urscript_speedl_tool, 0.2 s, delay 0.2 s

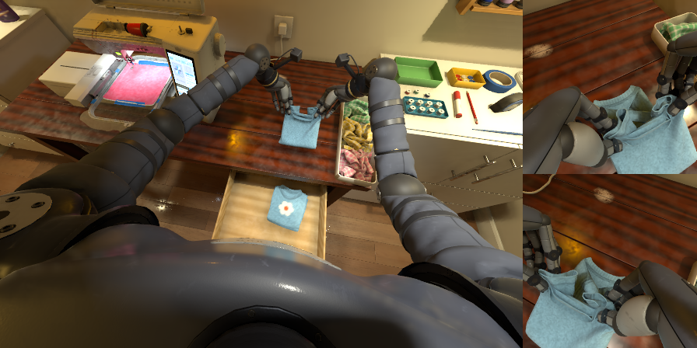R 203 504 477, -49 82 -29, 3 35 94, 0, tips 16 41 125, 21 57 127, 2 53 126, -11 43 120, -28 49 109. L 104 503 495, 35 82 -45, -32 -34 -88, 1, tips 15 -37 125, 22 -52 126, 8 -52 127, -11 -43 119, -28 -49 110. Base. Camera 802, 0 91 42, 100 0 0

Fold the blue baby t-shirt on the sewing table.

speedl(in_tool([-0.042, 0.073, 0.049, 0.03, -0.01, 0.05]), a=5) # right
rq_move(255) # right
set_thumb([0.000, 0.000, 0.000]) # right
set_index([0.000, 0.000, 0.000]) # right
set_middle([0.000, 0.000, 0.000]) # right
set_ring([0.000, 0.000, 0.000]) # right
set_little([0.000, 0.000, 0.000]) # right
speedl(in_tool([-0.033, -0.070, 0.050, -0.03, 0.00, -0.05]), a=5) # left
rq_move(255) # left
set_thumb([0.000, 0.000, 0.000]) # left
set_index([0.000, 0.000, 0.000]) # left
set_middle([0.000, 0.000, 0.000]) # left
set_ring([0.000, 0.000, 0.000]) # left
set_little([0.000, 0.000, 0.000]) # left
set_base([0.000, 0.000, 0.00])
